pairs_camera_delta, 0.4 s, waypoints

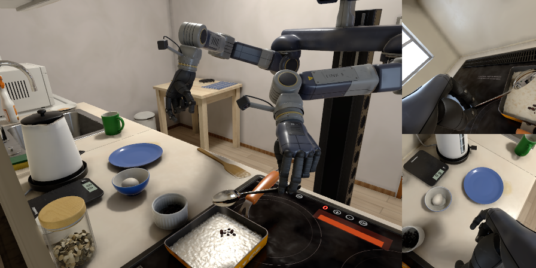R -56 -56 788, 25 94 -22, -66 33 68, 43, tips 15 6 121, 15 84 118, 7 43 75, -10 40 66, -22 39 60. L 176 110 547, -4 99 14, 1 -14 99, 0, tips 15 -39 123, 24 -50 125, 7 -50 125, -10 -43 55, -22 -42 51. Camera 447, -6 -92 -38

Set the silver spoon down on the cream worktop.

R: position x=+0 y=+0 z=+0 grip=-25 thumb thumb_x=+2 thumb_y=+18 thumb_z=-15 index index_x=+2 index_y=-15 index_z=-11 middle middle_x=+0 middle_y=+0 middle_z=+0 ring ring_x=+0 ring_y=+0 ring_z=-1 little little_x=+0 little_y=+0 little_z=+0 | L: position x=-29 y=-48 z=+45 rotation rx=+18.2 ry=-13.5 rz=+9.6 thumb thumb_x=+4 thumb_y=-38 thumb_z=-22 index index_x=-7 index_y=+20 index_z=-11 middle middle_x=-3 middle_y=+20 middle_z=-13 ring ring_x=+0 ring_y=+0 ring_z=+0 little little_x=+0 little_y=+0 little_z=+0
